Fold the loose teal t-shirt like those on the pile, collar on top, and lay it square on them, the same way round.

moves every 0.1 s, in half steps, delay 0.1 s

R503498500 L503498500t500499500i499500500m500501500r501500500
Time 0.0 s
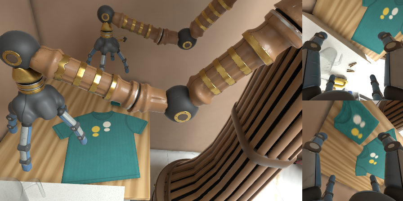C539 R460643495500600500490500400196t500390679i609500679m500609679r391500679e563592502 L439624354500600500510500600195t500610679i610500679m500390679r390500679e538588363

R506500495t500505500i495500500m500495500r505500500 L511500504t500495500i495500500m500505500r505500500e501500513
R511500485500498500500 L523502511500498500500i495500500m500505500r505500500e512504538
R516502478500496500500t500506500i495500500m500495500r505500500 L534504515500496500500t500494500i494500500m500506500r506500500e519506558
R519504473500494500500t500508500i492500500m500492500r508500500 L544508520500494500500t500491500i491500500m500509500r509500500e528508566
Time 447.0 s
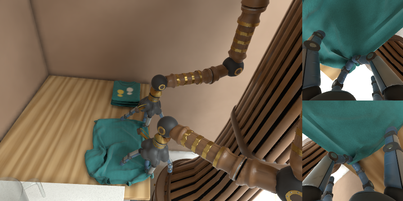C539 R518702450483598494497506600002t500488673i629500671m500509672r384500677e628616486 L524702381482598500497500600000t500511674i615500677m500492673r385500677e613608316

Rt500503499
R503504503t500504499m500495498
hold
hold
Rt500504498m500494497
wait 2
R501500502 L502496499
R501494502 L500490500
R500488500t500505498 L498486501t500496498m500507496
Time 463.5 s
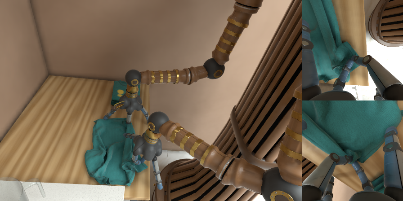C539 R496698450496600497497503600001t500488675i629500671m500509674r384500677e599617476 L516698386484599505579510561000t500509679i646500658m500491679r354500658e603608314

L501490502503484500500t500505500m500495500
L503490503503482500500t500501500m500499500
L503488503502482499500t500506500m500493500
L501488502502480499500t500502500m500498500e505504509
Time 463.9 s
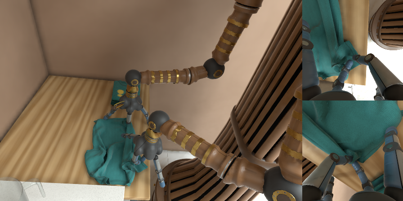C539 R496698450496600497497503600001t500488675i629500671m500509674r384500677e599617476 L516696386484599505571508570006t500513679i646500658m500488679r354500658e605609316

L500488500503476500500t500505500m500494500e505504509
L500490500503476500500m500497500e508504512
L501490502503474500500t500506500m500494500e508504515
L501492502502474499500t500504500m500497500
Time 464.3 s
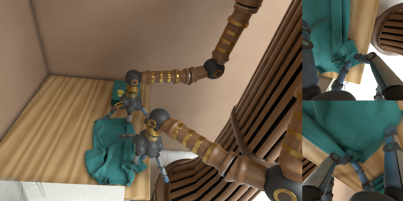C539 R496698450496600497497503600001t500488675i629500671m500509674r384500677e599617476 L516694386484599504558506581016t500518679i646500658m500483679r354500658e607609318

L501494502502472499500t500505500m500494500
L500496503503472500500t500502500m500497500
L500496503503472500500t500505500m500493500
L500498500503470500500t500503500m500497500
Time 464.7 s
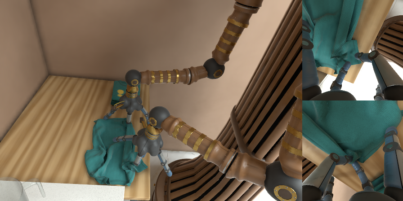C539 R496698450496600497497503600001t500488675i629500671m500509674r384500677e599617476 L516693386484599503539504592026t500523679i646500658m500477679r354500658e609610322

L498500501504468499500t500506500m500494500
L497502503504470499500t500503500m500498500e500506516
L497502503503470500500t500506500m500493500
L498502501503470500500t500503500m500497500
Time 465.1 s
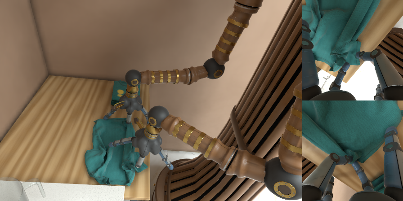C539 R496698450496600497497503600001t500488675i629500671m500509674r384500677e599617476 L515693386484599502516501599037t500529679i646500658m500472678r354500658e610612325

L498502501503470500500t500505500m500493501
L500504503502472499500t500502500m500498501
L500504503502478499500t500506500m500493500
L501504502502488499500t500507500m500492500
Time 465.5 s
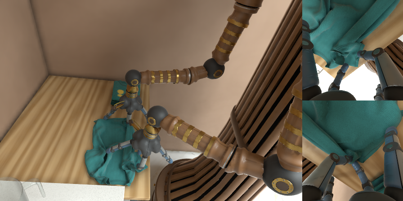C539 R496698450496600497497503600001t500488675i629500671m500509674r384500677e599617476 L514694387484599500494499600047t500534679i646500658m500467679r354500658e611613329

L503508500500494500500
L503510500
L501512502
L501512502
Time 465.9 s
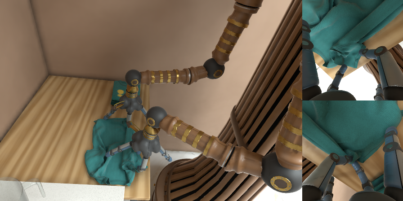C539 R496698450496600497497503600001t500488675i629500671m500509674r384500677e599617476 L514696386485599500490499599061t500540679i646500658m500459679r354500658e611613330

L501510502
L501510502
Le495500494
L503502500
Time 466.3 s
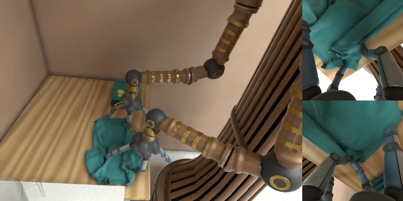C539 R496698450496600497497503600001t500488675i629500671m500509674r384500677e599617476 L514699387485599500490499599061t500540679i646500658m500459679r354500658e611613330

hold
hold
hold
L501500502
L501502502
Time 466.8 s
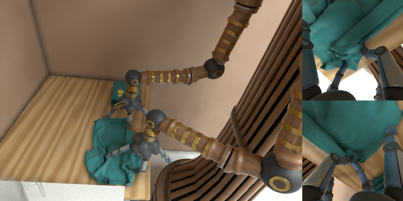C539 R496698450496600497497503600001t500488675i629500671m500509674r384500677e599617476 L514699387484599500490499599062t500540679i646500658m500459679r354500658e610613329

L500504500
L500504500
L501504502
L501506502
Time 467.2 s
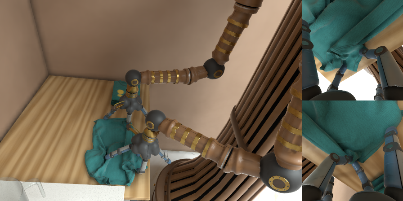C539 R496698450496600497497503600001t500488675i629500671m500509674r384500677e599617476 L514700386484599500490499599061t500540679i646500658m500459679r354500658e610613330

L501506502
L501504502t500499500m500501500
Lt500498500m500502500
Lt500493497i496500503m500509497r502500502
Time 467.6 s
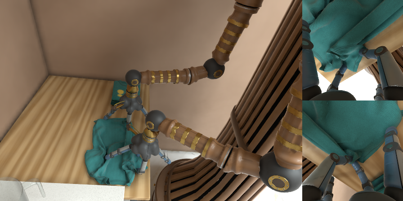C539 R496698450496600497497503600001t500488675i629500671m500509674r384500677e599617476 L514701386484599499490499599059t500540679i646500658m500460678r354500658e610613330

L501504502t500488495i492500506m500516494r506500505
Lt500488495i492500506m499517493r510500508
L503502500t500492497i492500506
Lt500497500i492500506m500505499r508500506
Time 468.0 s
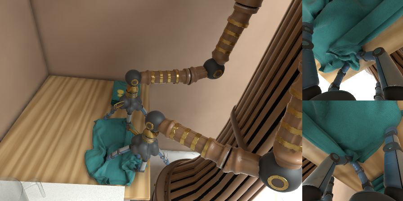C539 R496698450496600497497503600001t500488675i629500671m500509674r384500677e599617476 L514702387485599500490499599030t500527674i637500664m500477672r363500665e610613330

L501502502t500501502i492500505m500497503r508500506
L501502502t500504503i492500505m500494505r508500505
L500502500t500504503i492500505m500493504r507500505
Lm500494503r503500501
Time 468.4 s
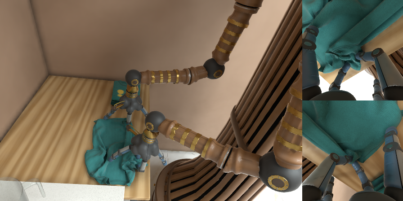C539 R496698450496600497497503600001t500488675i629500671m500509674r384500677e599617476 L514702387484599500490499600031t500527675i627500671m500476674r372500671e610613330

Lt500504503i498500501m500494503r500500499
Li503500498m500494503r495500496
Lt500505502i507500496m500494503r492500495
Lt500505503i520500486m500493504r482500487
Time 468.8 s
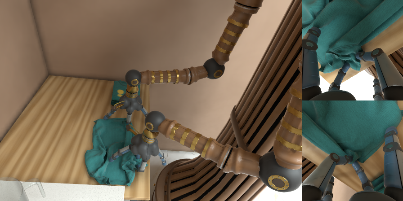C539 R496698450496600497497503600001t500488675i629500671m500509674r384500677e599617476 L514702387484599500490498599034t500527676i628500670m500474675r369500669e610613330

Lt500503502m500496502r486500489
Lt500497499i507500495m500504499r496500497
L503504500t500492497i492500506m500511496r506500504
Lt500492497i492500506m500512495r508500506
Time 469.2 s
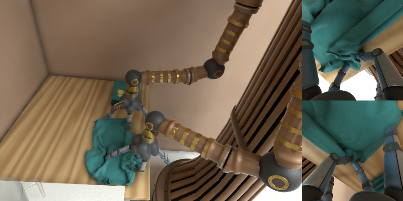C539 R496698450496600497497503600001t500488675i629500671m500509674r384500677e599617476 L514702387484599500490499599027t500524675i640500662m500477674r359500662e610613330

Lt500494498i492500506m500509496r508500506
L503502500t500496499i492500505m500506498r508500505
L503502500i492500505r508500505
Li492500505m500501500r508500505
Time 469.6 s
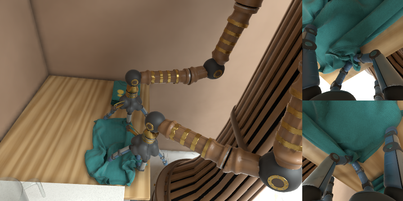C539 R496698450496600497497503600001t500488675i629500671m500509674r384500677e599617476 L514702387484599500490499599011t500517673i630500670m500487671r370500669e610613330

L500502500t500500502i492500505m500499502r508500505
Lt500503503i491500505m500495504r508500505
L500504500t500505504i492500504m500493505r509500504
L502504499t500505504i496500502m500495504r505500503
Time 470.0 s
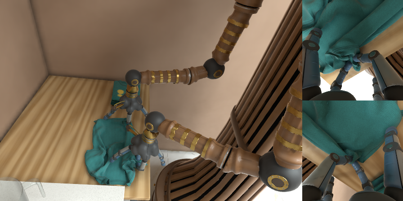C539 R496698450496600497497503600001t500488675i629500671m500509674r384500677e599617476 L514702387484599500490498600011t500516673i620500675m500485673r379500675e610613331

Li501500500r501500500
Li505500498r495500498
Lt500500501i505500497m500501500r494500497
Lt500496499i502500499m500507497r497500499
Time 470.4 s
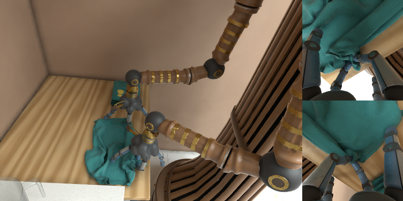C539 R496698450496600497497503600001t500488675i629500671m500509674r384500677e599617476 L514702387484599500490498599011t500516674i623500674m500485674r377500674e610613330

Lt500496498i498500501m500508496r503500501
L502504499t500496499i495500502m500507497
Li496500502m500505498r505500502
Li496500502r504500502
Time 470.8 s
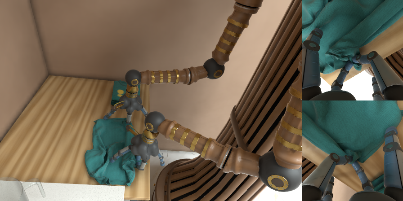C539 R496698450496600497497503600001t500488675i629500671m500509674r384500677e599617476 L513702387484599500490498599003t500512673i619500675m500490672r381500675e610613331

Lt500497499i497500501m500505497
L502504499i497500501m500506497r503500501
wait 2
L502506499t500497499
hold
L502504499
Lt500497499
hold
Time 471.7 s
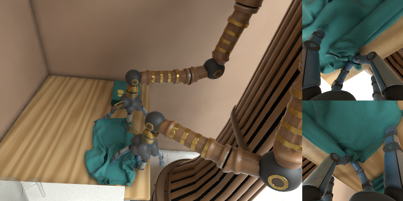C539 R496698450496600497497503600001t500488675i629500671m500509674r384500677e599617476 L514702387484599500490498599002t500512674i616500677m500490673r385500677e610613331

hold
Lm500507497
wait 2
Lt500496498m500507496
hold
L502500499
R501496502 L502494499
L502488499
R503496500 L502482499
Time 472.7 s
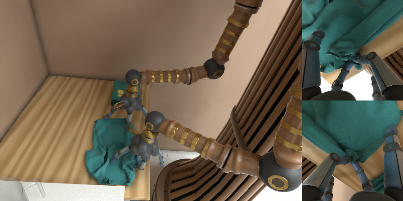C539 R496698450496600497497503600001t500488675i629500671m500509674r384500677e599617476 L513701387484599500490499599002t500512674i616500677m500490673r385500677e610613330

R503496500 L502478499
R501494502 L500476500
L498476501
R500496500 L498476501
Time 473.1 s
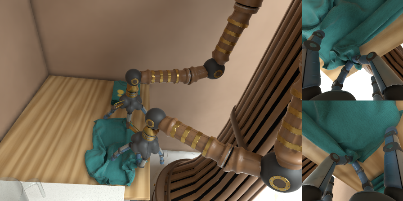C539 R496697450496600497497503600001t500488675i629500671m500509674r384500677e599617476 L513696386484599500490499599002t500512674i616500677m500490673r385500677e611613330

R500496500 L496474501500502500500
L493474498500502497500
R501496502 L487472498500502494500
R500496503 L480470499499502493500
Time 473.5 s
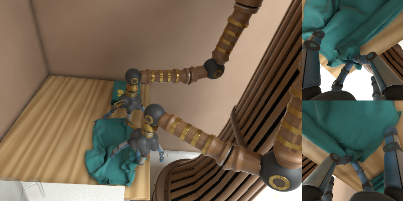C539 R495697450496600497497503600001t500488675i629500671m500509674r384500677e599617476 L511690386486599500491498600002t500512674i616500677m500490673r385500677e610614332

L475470498499502493500e471508531
L470472499499502493500
R500498500 L469478498499502493500
R498498501 L469484498499502493500
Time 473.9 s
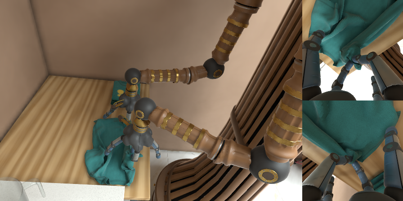C539 R495696450496600497497503600001t500488675i629500671m500509674r384500677e599617476 L505685385492600500493499600002t500512674i616500677m500490673r385500677e604616339

R500498503500500497500 L469490498498502494500
R500500503 L472496498499502496500
R497500503 L473500500500502497500
R497498503 L475502498499502498500
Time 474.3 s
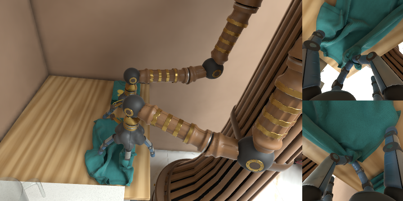C539 R494697450498600497497503600001t500488675i629500671m500509674r384500677e598616475 L498684385496600500495499600002t500512674i616500677m500490673r385500677e599617348

R498498501499500498500 L473502497
R498500501 L473504497499502498500
R497500503 L475506498
R497500503502500499500 L476506500499502498500t500495498
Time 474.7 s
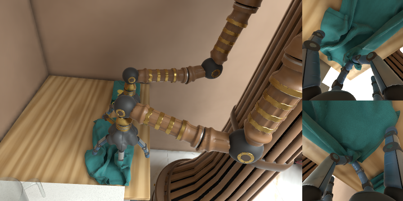C539 R493697451498600496497504600001t500488675i629500671m500509674r384500677e596616475 L492685384498600500496500600002t500512674i616500677m500490673r385500677e594617355

R498500501 L479508500
R500500500499500498500 L480510499499500498500
R498500501499500498500 L483510499t500495497m500508495
L486510499500500500500
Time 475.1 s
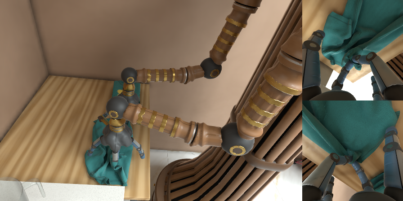C539 R493697451500600496497504600001t500488675i629500671m500509674r384500677e595616474 L487688384500600500497500600002t500512675i616500677m500490673r385500677e590617362

L490506498500502500500
hold
hold
hold
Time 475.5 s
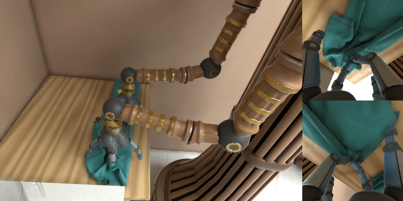C539 R492697451500600496497504600001t500488675i629500671m500509674r384500677e595616474 L486689384500600500498500600002t500512675i616500677m500490673r385500677e588617363

hold
hold
L503502500
R504500502 L504506499500500503500
L506508500
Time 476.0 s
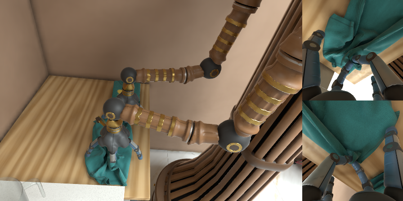C539 R492697451500600496497504600001t500488675i629500671m500509674r384500677e595616474 L486689384500600500498500600002t500512675i616500677m500490673r385500677e589617362

R507500502 L508508501500498503500
R507500502501500502500 L510508499501498504500
R507502502 L510510499501500504500
R508502501 L511510501501500504500
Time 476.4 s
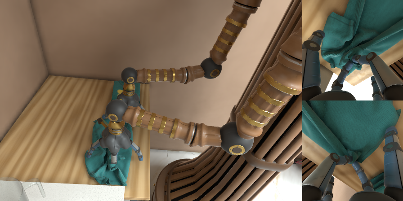C539 R493697451499600497497503600001t500488675i629500671m500509674r384500677e596616475 L487691384497600500497500600002t500512675i616500677m500490673r385500677e591617359

R510502502 L513512499
R508500503500498503500 L513512499500500503500
R507500502 L513510499
R508502501500500500500 L514510498
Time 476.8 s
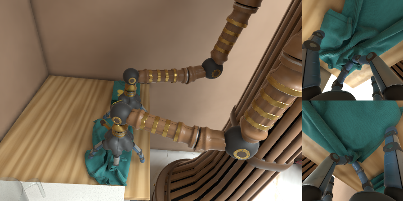C539 R495698452498600497497503600001t500488675i629500671m500509674r384500677e598616475 L489694384495600500497500600002t500512675i616500677m500490673r385500677e594617356

R510504502 L516510500
R510504502 L515510502
R508502503 L514508501
R507502502 L516508500
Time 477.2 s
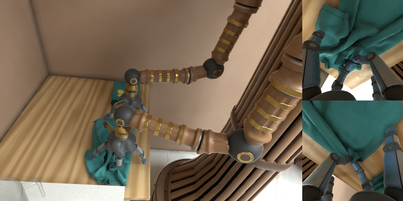C539 R496699452499600497497503600001t500488675i629500671m500509674r384500677e599617476 L492696384495600500497500600002t500512675i616500677m500490673r385500677e596617353

R507502502 L516506500
R508502501 L513504499
L510504499
R504500502
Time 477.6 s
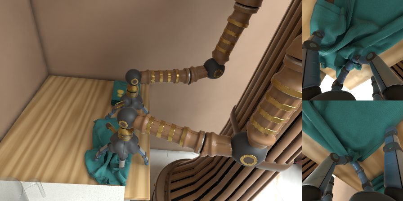C539 R498699452499600497497503600001t500488675i629500671m500509674r384500677e600617476 L495698384495600500497500600002t500512675i616500677m500490673r385500677e597617351

L504500502
hold
hold
L502498499
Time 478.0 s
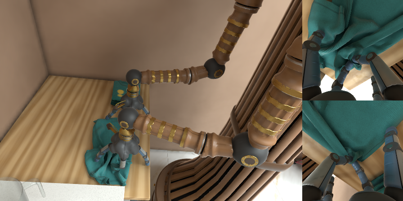C539 R498699452499600497497503600001t500488675i629500671m500509674r384500677e600617476 L495698384495600500497500600002t500512675i616500677m500490673r385500677e597617351

R503496500 L502494499
R504492499 L504486499
R506490500 L507478499
R507488499500500503500 L508472501e502498487
R508486501 L510472502
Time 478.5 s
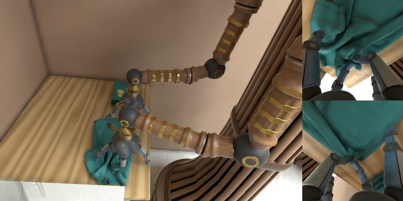C539 R498698452498600497497503600001t500488675i629500671m500509674r384500677e602617477 L496695384495600500497500600002t500512675i616500677m500490673r385500677e598617348

R510486499 L513472499
R511486501 L514472498
R513488499 L517472498
R513488499498500501500 L518476500
